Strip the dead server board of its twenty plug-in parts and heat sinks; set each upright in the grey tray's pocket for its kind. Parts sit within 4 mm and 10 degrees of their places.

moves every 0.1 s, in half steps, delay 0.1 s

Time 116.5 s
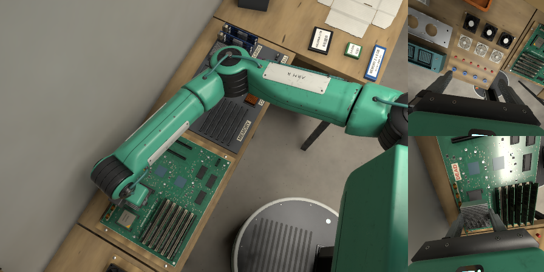C570 R454727297500600500588500452057e520676363 L457691201500600500527500596110e499649119

R550498599
R550498599
R550500599
R550500599
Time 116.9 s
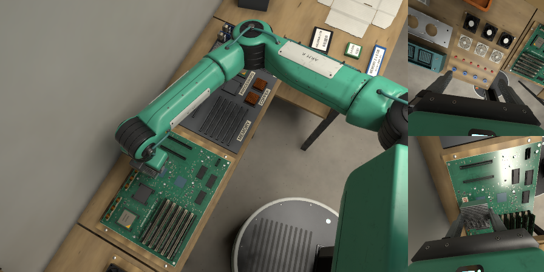C570 R464727316500600501588500452057e531675376 L457691201500600500527500596110e499649119

R549498598
R552496600
R552498600
R550498599
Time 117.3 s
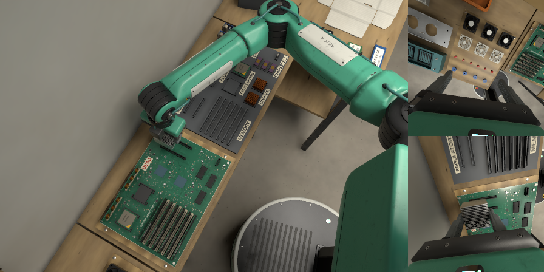C570 R476727341500600500588500452057e552673394 L457691201500600500527500596110e499649119

R550498599
R549498598
R549498598
R550498599
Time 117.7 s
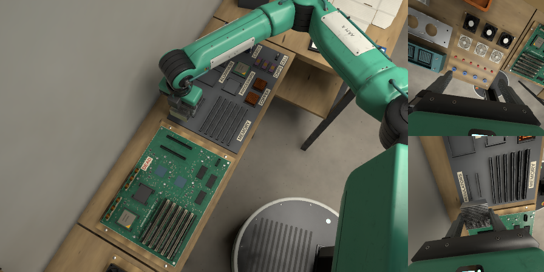C570 R485727360500600500588500452057e566671402 L457691201500600500527500596110e499649119

R550498599
R549498598
R549504598
R548514592
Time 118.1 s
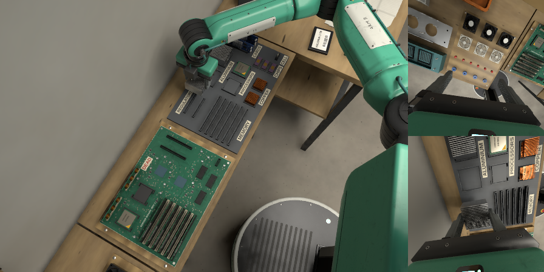C570 R496727382500600500588500452057e583667408 L457691201500600500527500596110e499649119

R540534577
R529548553
R517544530
R505530509
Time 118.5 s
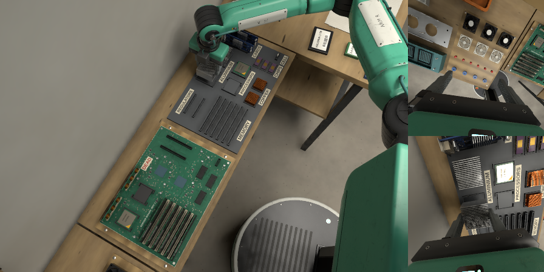C570 R504736397501600500588499452057e594666410 L457691201500600500527500596110e499649119

R502514501
R503502497
hold
hold
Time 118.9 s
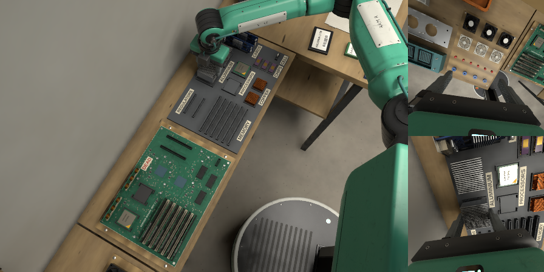C570 R504739398501600500588500452057e595667410 L457691201500600500527500596110e499649119

hold
hold
R500496497
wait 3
R503504497
R503512497
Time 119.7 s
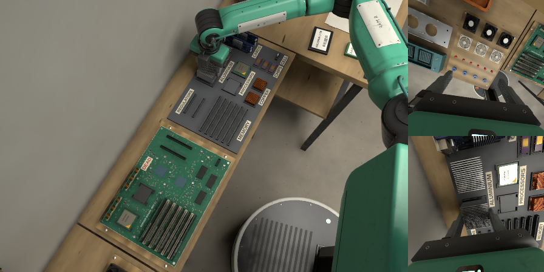C570 R504739397501600500588500452057e594667410 L457691201500600500527500596110e499649119

R501514498
R501512498
R501508498
R501506498
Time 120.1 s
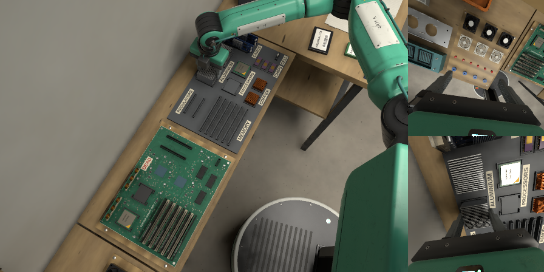C570 R504742397501600500588500452057e594668409 L457691201500600500527500596110e499649119

hold
hold
hold
R503500500500500500510
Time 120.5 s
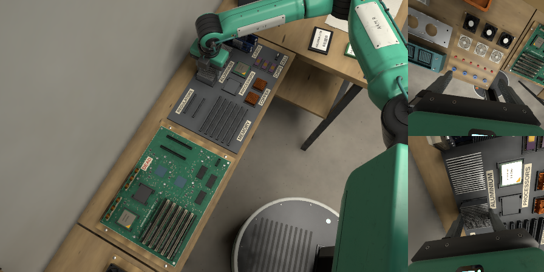C570 R504743397500600500588500452057e594669409 L457691201500600500527500596110e499649119

R503500500500500500509
hold
hold
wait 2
R501480498
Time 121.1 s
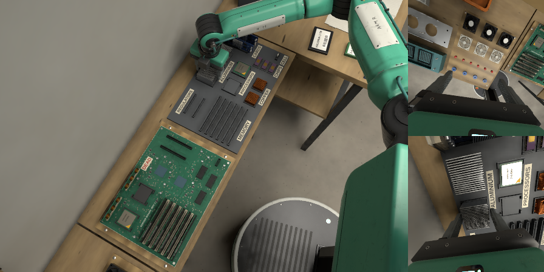C570 R504743397500600500588500452066e594669409 L457691201500600500527500596110e499649119

R498462496
R493448481
R484444460e477490499
R470458436e457496495
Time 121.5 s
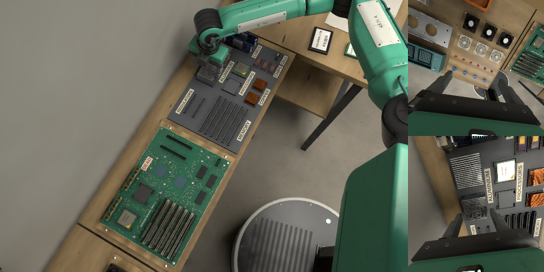C570 R502733393500600500588500452066e592666410 L457691201499600500527500596110e499649119

R460476414
R454490405
R454496402500500500487
R456498403
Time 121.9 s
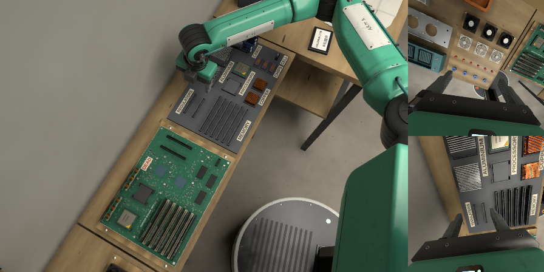C570 R493730376501600501588500452066e582668408 L457691201500600500527500596110e499649119

R456498403
R456498403
R456500406
R456500406
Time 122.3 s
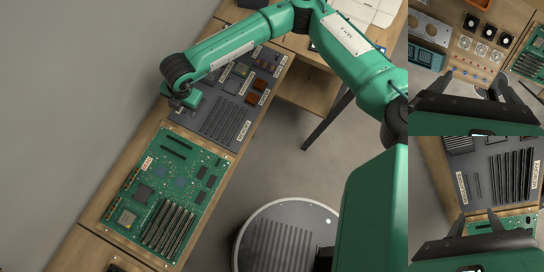C570 R483730355501600501588500452053e566673401 L457691201500600500527500596110e499649119

R456498403e419508453
R454496402e419506448
R454496405
R457498404
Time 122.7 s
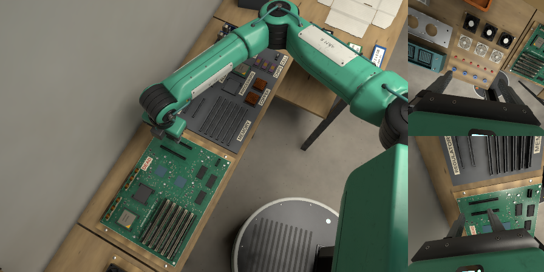C570 R471730331501600501588500452053e544676388 L457691201500600500527500596110e499649119

R456498406
R456498406
R456498406
R456498406
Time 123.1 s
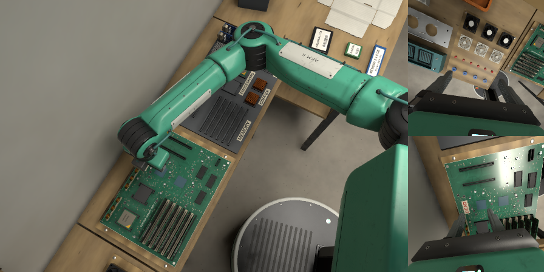C570 R462730312501600501588499452053e532677377 L457691201500600500527500596110e499649119

R456498406
R456498406
R458500407
R461504418
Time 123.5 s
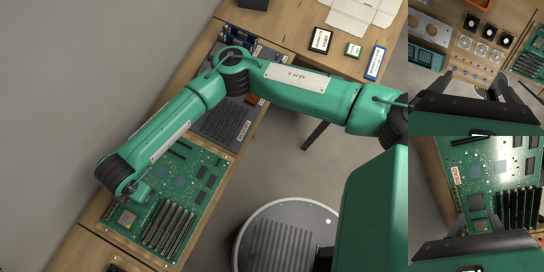C570 R451730291501600501588499452053e519678359 L457691201500600500527500596110e499649119

R468506432
R480510455
R491512477
R496508492
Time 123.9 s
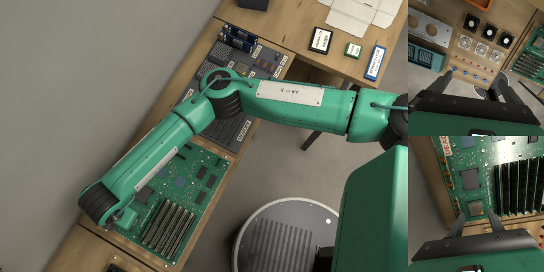C570 R445733278501600501588499452053e512677343 L457691200500600500527500596110e499649119

hold
hold
R504498501
R504500501
R503514503
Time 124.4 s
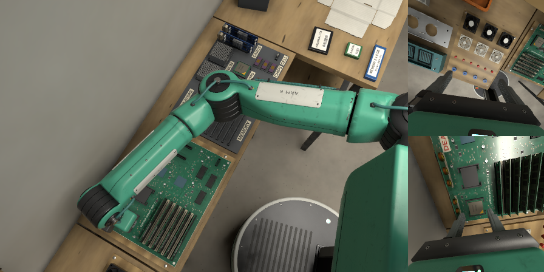C570 R445733277501600500588500452053e511678342 L457691201500600500527500596110e499649119

R503528503
R503534500
R502532501
R503524503
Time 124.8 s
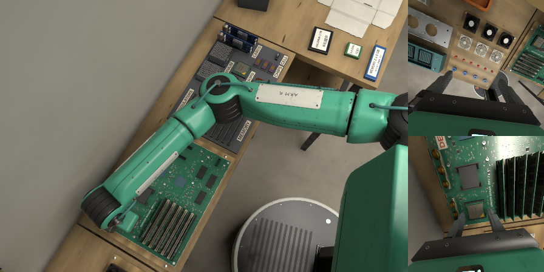C570 R445739277501600500588500452053e512680341 L457691201500600500527500596110e499649119

R504516501
hold
R502500501
R502498501499500502460
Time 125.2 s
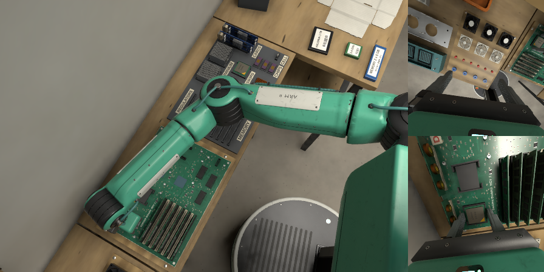C570 R445743277501600500588500452053e512682341 L457691201500600500527500596110e499649119

R502498501499500502460
R503498503500500500460
R502498501500500500490
R502498501502500501490
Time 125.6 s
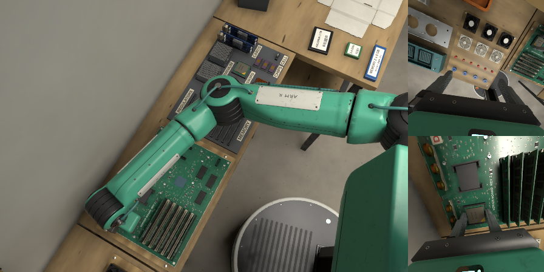C570 R445743278500600500588500452044e513682341 L457691201500600500527500596110e499649119

R503498500502500501490
hold
hold
R503498503
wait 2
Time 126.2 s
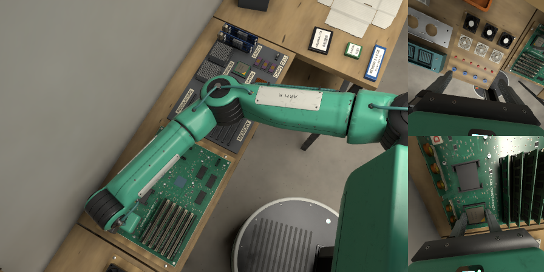C570 R445743278500600501588500452044e513682341 L457691201500600500527500596110e499649119

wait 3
R503498503
hold
R505498504
hold
hold
R503494503
R503490503
R502486504
R503486503
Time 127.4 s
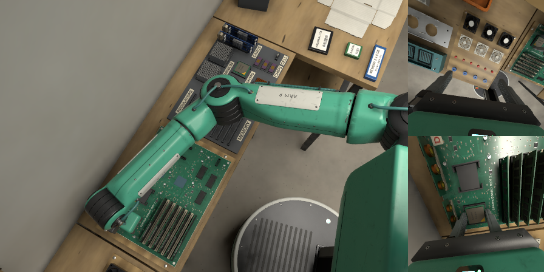C570 R445742278500600501588501452044e513682342 L457691201500600500527500596110e499649119

R503474503
R503462503
R506458508
R514464517
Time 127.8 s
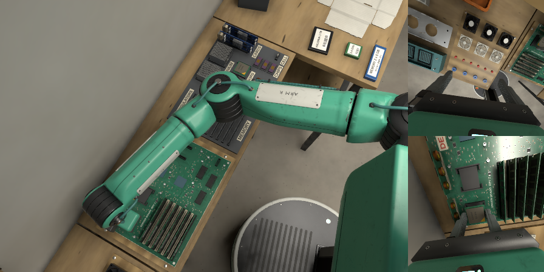C570 R445736278500600501588501452044e512678344 L457691201500600500527500596110e499649119

R531474541498500499500
R548484564
R558494580e543512580
R562498585
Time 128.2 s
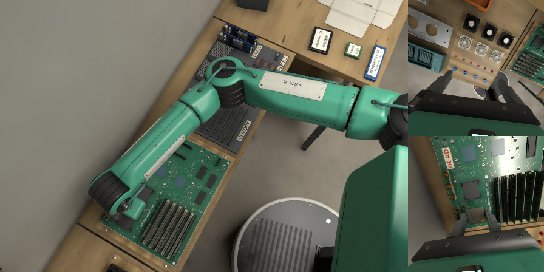C570 R452731289500600500588501452044e519678358 L457691201500600500527500596110e499649119

R563498587
R563498587
R563500587
R565500588
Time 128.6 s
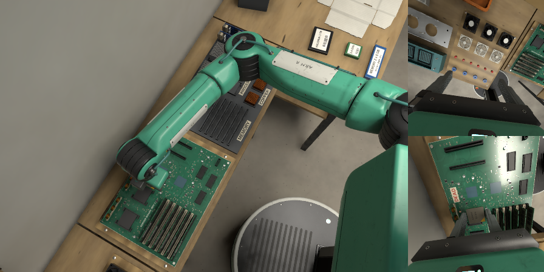C570 R466731307500600500588501452044e532679377 L457691201500600500527500596110e499649119

R565500588
R565500588
R563500587
R563498587
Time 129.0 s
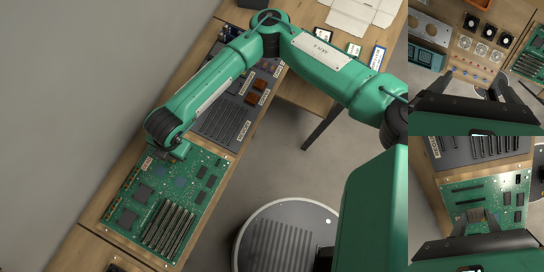C570 R478731324500600500588500452044e545678389 L457691201500600500527500596110e499649119

R563498587
R562498585
R563498587
R563498587
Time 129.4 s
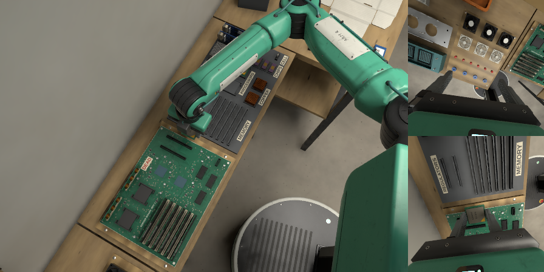C570 R494731346500600500588500452044e570673403 L457691201500600500527500596110e499649119

R562500585
R563500587
R562498585
R561498582
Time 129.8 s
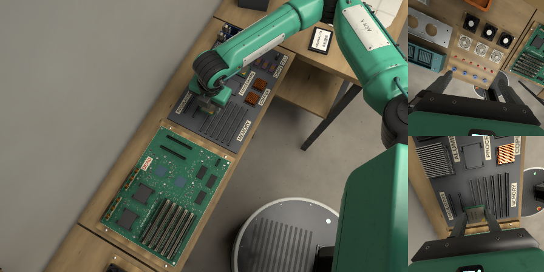C570 R507731365500600500588500452044e591667409 L457691201500600500527500596110e499649119

R563508584
R560518581
R547536565
R533548545
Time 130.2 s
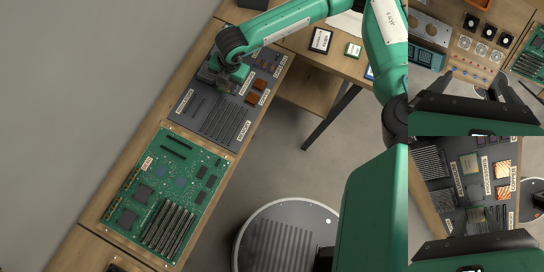C570 R519734381500600500588500452044e605663411 L457691201500600500527500596110e499649119

R518542523
R508530506
R501514498
hold
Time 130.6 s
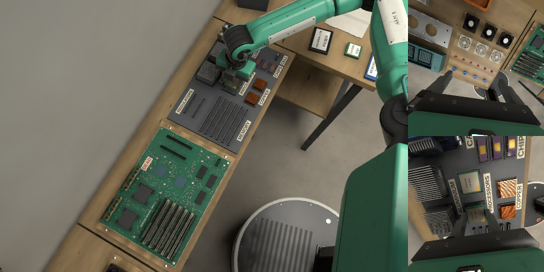C570 R523743387500600500588500452044e610662410 L457691201500600500527500596110e499649119

hold
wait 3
R500498497
hold
hold
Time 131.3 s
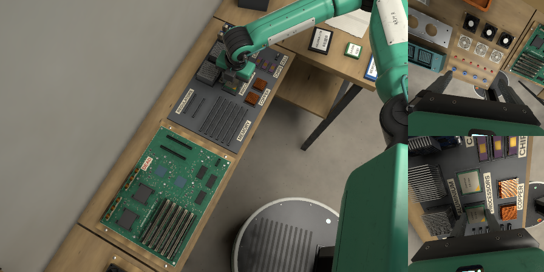C570 R523743387500600500588500452044e609663410 L457691201500600500527500596110e499649119

hold
R501506498
R501516498
R501516498
R503510500
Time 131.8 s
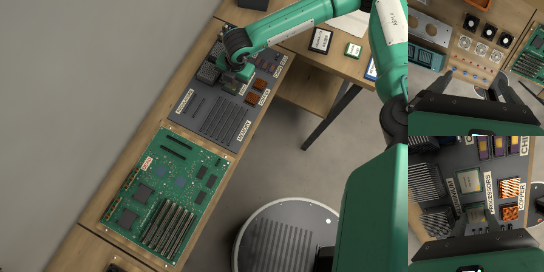C570 R523745386500600500588500452044e609664410 L457691201500600500527500596110e499649119

hold
hold
R503502500500500500510
R503502500500500500509
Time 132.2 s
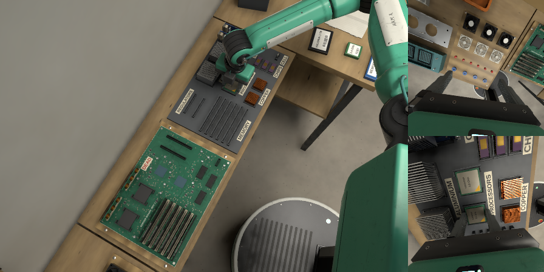C570 R523747386500600500588500452044e608664410 L457691201500600500527500596110e499649119

hold
R501498498
hold
hold
R501478498
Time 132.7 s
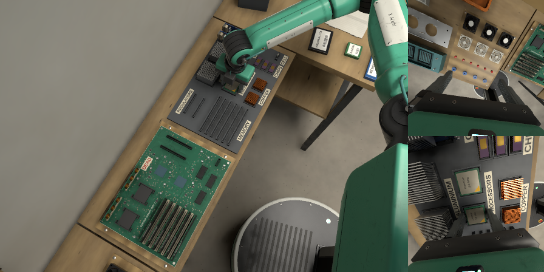C570 R523747386500600500588500452053e608664410 L457691201500600500527500596110e499649119

R498458496
R489440485
R475430471e475492502
R456442450
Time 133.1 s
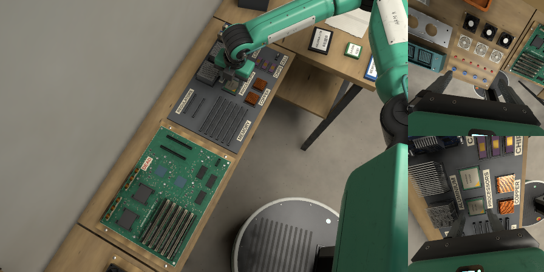C570 R521737384500600500588500452053e609662410 L457691201499600500527500596110e499649119

R437462435500500500466
R429482425
R429494423
R429498420
